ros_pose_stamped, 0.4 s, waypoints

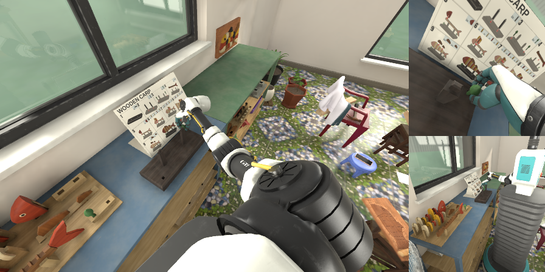R 588 -402 85, 0 3 -100, 97 25 1, 20, tips 15 29 124, 24 65 125, 6 63 125, -9 40 60, -20 38 55. Base. Head -43 49. Camera 50 -58 740, 48 -44 -76, -68 -73 0
pose: {position: {x: 0.5883, y: -0.4016, z: 0.0846}, orientation: {x: -0.610, y: -0.792, z: -0.012, w: 0.011}}
gripper: {position: 0.0201}
thumb: {thumb_x: 0.0152, thumb_y: 0.0290, thumb_z: 0.1245}
index: {index_x: 0.0236, index_y: 0.0654, index_z: 0.1252}
middle: {middle_x: 0.0059, middle_y: 0.0628, middle_z: 0.1253}
ring: {ring_x: -0.0094, ring_y: 0.0401, ring_z: 0.0604}
little: {little_x: -0.0199, little_y: 0.0380, little_z: 0.0548}
base: {forward: 0.0000, left: 0.0000, turn_left: 0.000}
head: {pan: -0.750, tilt: 0.855}

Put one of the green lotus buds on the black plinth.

pose: {position: {x: 0.5886, y: -0.4021, z: 0.0866}, orientation: {x: -0.611, y: -0.792, z: -0.012, w: 0.010}}
thumb: {thumb_x: 0.0152, thumb_y: 0.0280, thumb_z: 0.1245}
index: {index_x: 0.0235, index_y: 0.0666, index_z: 0.1252}
middle: {middle_x: 0.0059, middle_y: 0.0640, middle_z: 0.1251}
ring: {ring_x: -0.0095, ring_y: 0.0403, ring_z: 0.0602}
little: {little_x: -0.0200, little_y: 0.0387, little_z: 0.0550}
base: {forward: 0.0000, left: -0.0001, turn_left: 0.000}
